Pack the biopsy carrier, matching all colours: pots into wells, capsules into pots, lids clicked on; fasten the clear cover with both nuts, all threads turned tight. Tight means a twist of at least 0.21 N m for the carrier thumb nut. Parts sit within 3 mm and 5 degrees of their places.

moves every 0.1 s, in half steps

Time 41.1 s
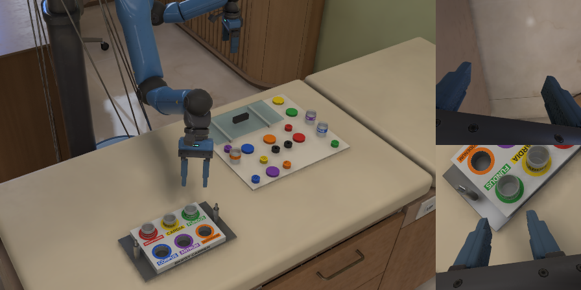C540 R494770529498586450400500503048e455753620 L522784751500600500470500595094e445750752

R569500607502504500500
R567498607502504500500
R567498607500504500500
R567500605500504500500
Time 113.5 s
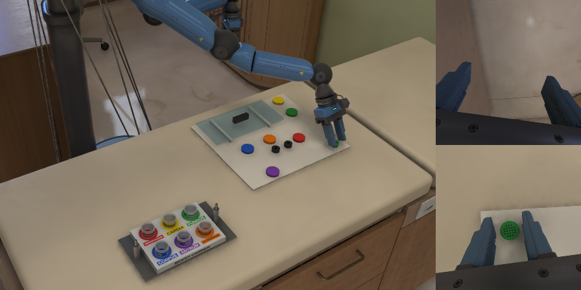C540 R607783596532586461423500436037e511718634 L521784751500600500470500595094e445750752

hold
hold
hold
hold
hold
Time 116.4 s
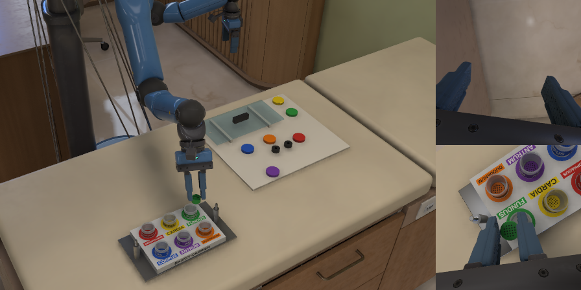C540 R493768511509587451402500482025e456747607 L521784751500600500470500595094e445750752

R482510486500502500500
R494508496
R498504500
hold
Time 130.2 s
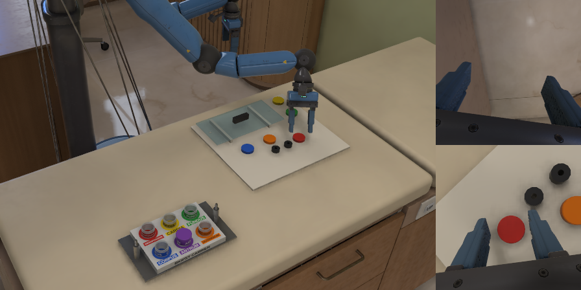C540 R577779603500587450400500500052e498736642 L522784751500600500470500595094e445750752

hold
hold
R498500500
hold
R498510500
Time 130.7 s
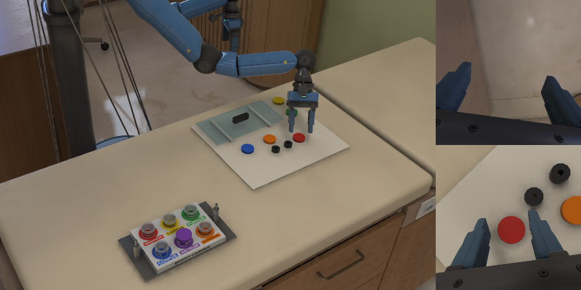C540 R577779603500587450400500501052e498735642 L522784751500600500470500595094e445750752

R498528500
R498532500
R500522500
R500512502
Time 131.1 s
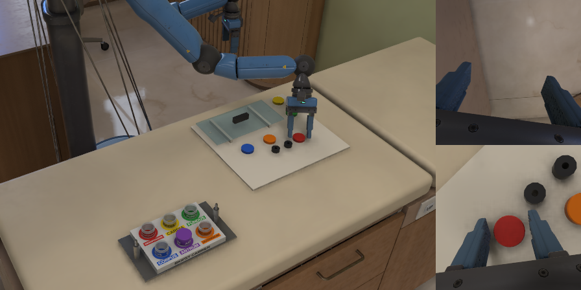C540 R577785603500587450400500501052e497736642 L522784751500600500470500595094e445750752

hold
hold
R500498500500500500460
R500498498500500500460
R500498498500500500460
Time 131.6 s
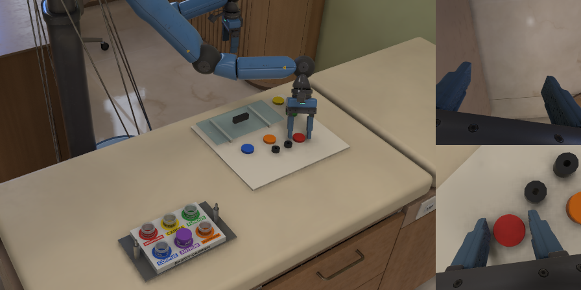C540 R577785603500587450400500501052e497736642 L522784751500600500470500595094e445750752

hold
hold
R498500500500500500460
R498500500500500500490
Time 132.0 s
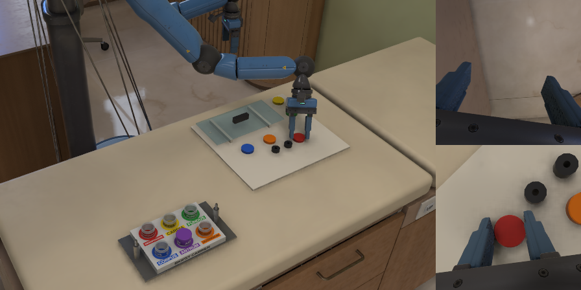C540 R577785603500587450400500501041e497736642 L522784751500600500470500595094e445750752

R500500500500500500490
R500500500500500500490
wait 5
R494480496
R484460486
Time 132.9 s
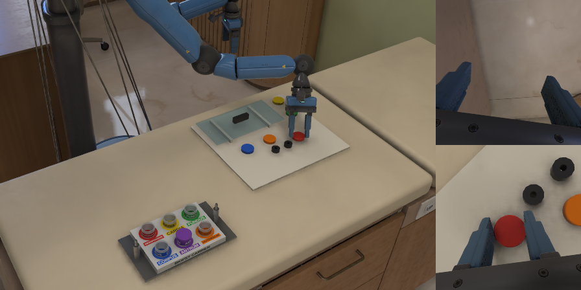C540 R576782602500587450400500500041e497736642 L522784751500600500470500595094e445750752

R462460462498500500500
R435472439
R421482423496502500500
R417490419
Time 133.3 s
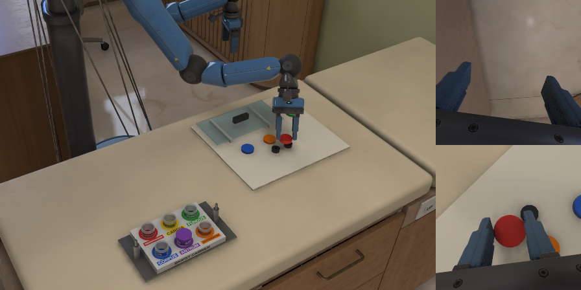C540 R561776588500586448400501501041e487743638 L521784751500600500470500595094e445750752

R415492419496502502500
R415492419496504502500
R415492419496504500500
R415492417496502500500
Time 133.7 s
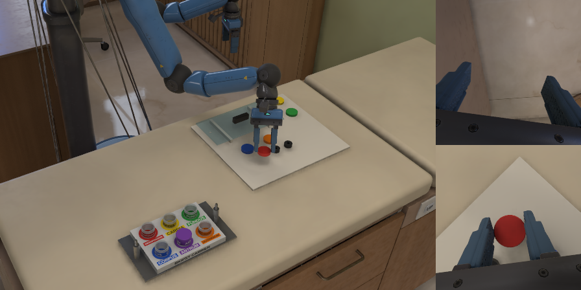C540 R542775570499584446400500503041e475750633 L522784751500600500470500595094e445750752

R415492417496502502500
R415492419496502502500
R415494419496502500500
R417492419494502500500
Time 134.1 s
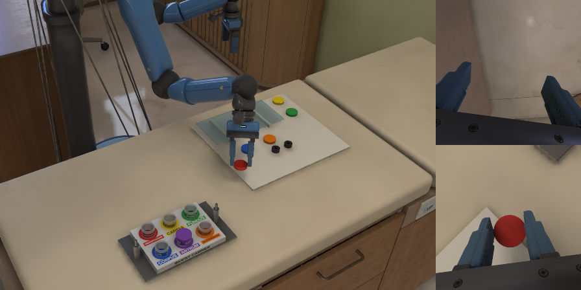C540 R523773551498583444400500504041e465753629 L522784751500600500470500595094e445750752

R417492419
R415492419496502500500
R415492419496504500500
R415492419496502500500
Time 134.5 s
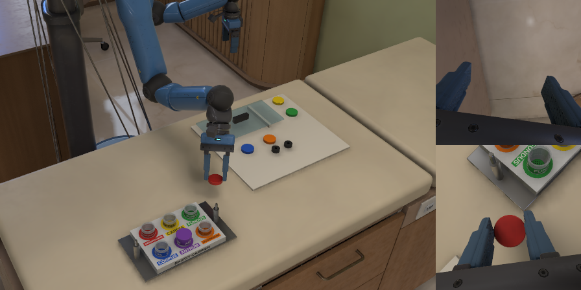C540 R504772533497581442400500506041e459754624 L521784751500600500470500595094e445750752

R415490419496502500500
R417492419496502502500
R417492419496502502500
R415490419496502500500
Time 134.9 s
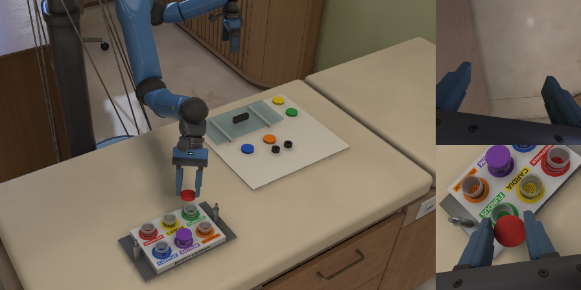C540 R485770514496580440400500507041e454752617 L522784751500600500470500595094e445750752

R415492419496502500500
R417492421496502500500
R425494429496502500500
R435498439496502500500
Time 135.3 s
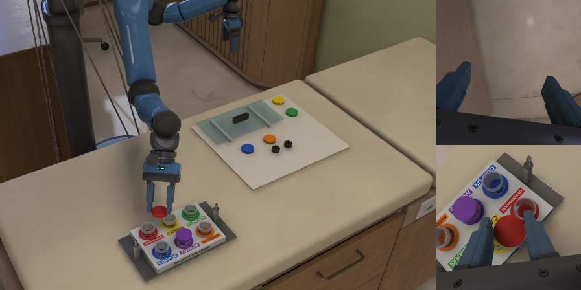C540 R468769497495578438400500509041e449749607 L521784751500600500470500595094e445750752

R456506456
R472512474
R486512488498500500500
R496510496
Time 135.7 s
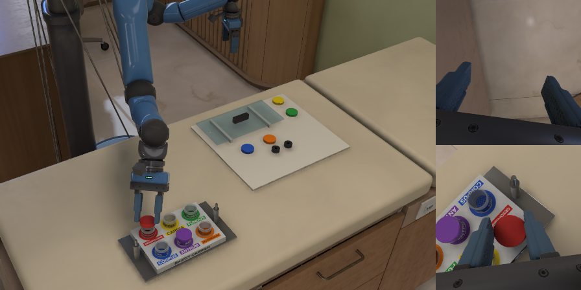C540 R462771492495578437400500509041e447747604 L521784751500600500470500595094e445750752

hold
hold
hold
R502506502
R502512500
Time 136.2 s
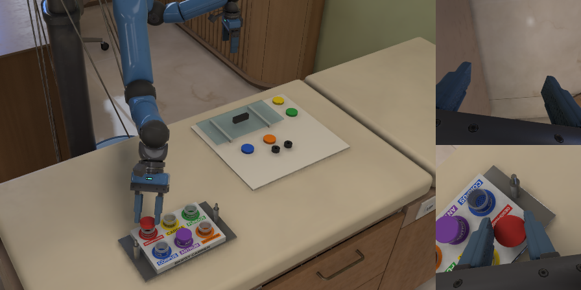C540 R462772492495578437400500509041e447747604 L521784751500600500470500595094e445750752

R500510496
R498504492502500500500
R498506494512500500500
R500510496522500498500
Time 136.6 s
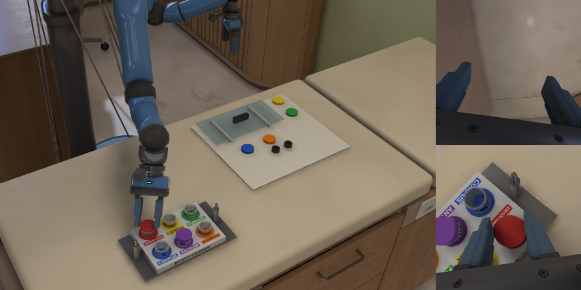C540 R462774491495580440400500509041e447746602 L522784751500600500470500595094e445750752

R500512498522500498500
R500514502516500498500
R500520504
R500530504
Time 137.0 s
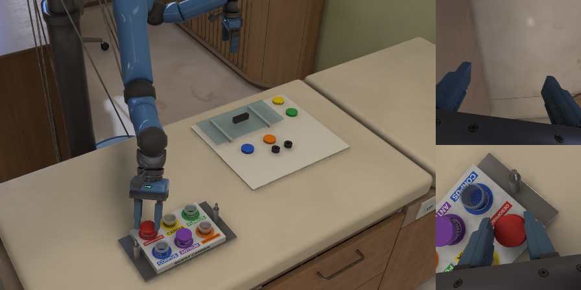C540 R462776491496586449400500509041e448742596 L521784751500600500470500595094e445750752

R500532504
hold
hold
R502520504
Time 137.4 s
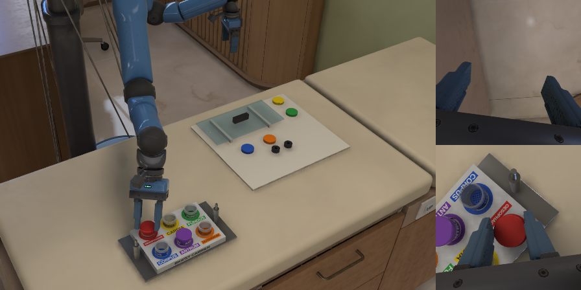C540 R462776491496585448400501509041e448743597 L521784751500600500470500595094e445750752

R502510504
R500504502
R500500502504500500511
hold
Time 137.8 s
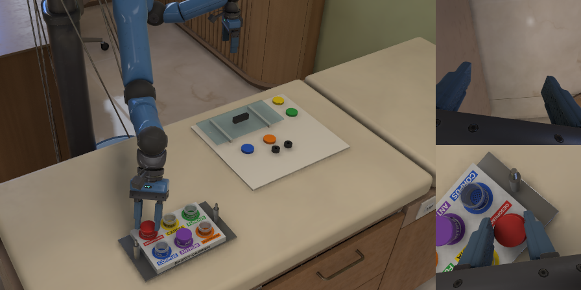C540 R462776491496587450400500509041e448742596 L521784751500600500470500595094e445750752

hold
hold
hold
R500498500
hold
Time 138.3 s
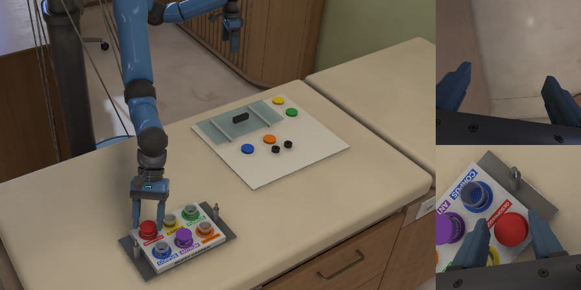C540 R463776491496587450400500509052e448742596 L522784751500600500470500595094e445750752

hold
hold
R506478508
R514460518
R536468546500496500500
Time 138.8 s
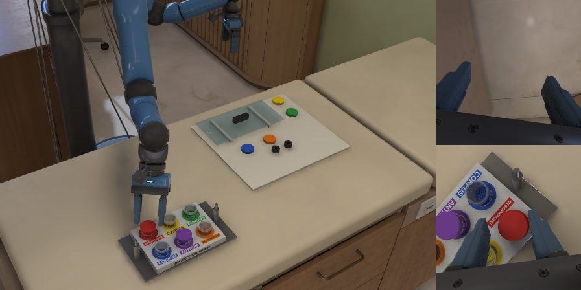C540 R464771493496587450400500509052e448743597 L521784751500600500470500595094e445750752

R561484573500494500500
R575496589500494500500
R579504595500494500500
R579508595500494500500
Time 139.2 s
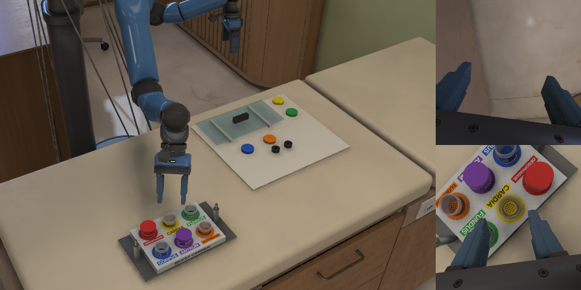C540 R479770512498586450400500504052e452749609 L522784751500600500470500595094e445750752

R579508595500494500500
R581506595500494500500
R581506595502492500500
R579508595502492500500
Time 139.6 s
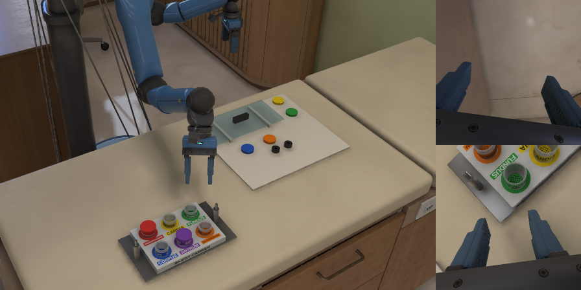C540 R497771533501586450400500499052e455754622 L521784751500600500470500595094e445750752

R579508597500494500500
R579506595500494500500
R579508595502492500500
R579508595502492500500
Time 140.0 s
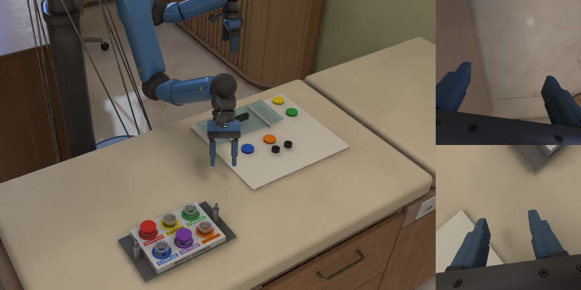C540 R515773554503586450400500494052e458756631 L522784751500600500470500595094e445750752

R579506595500494500500
R579506595500494500500
R579506595502492498500
R581506595502492498500
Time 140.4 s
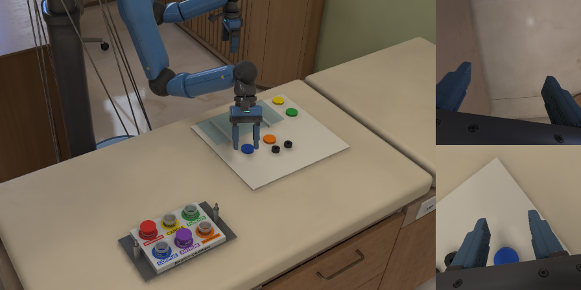C540 R533774576506586450401500489052e463755637 L522784751500600500470500595094e445750752

R579506593500494500500
R569508583500494500500
R559508571502494500500
R545512552
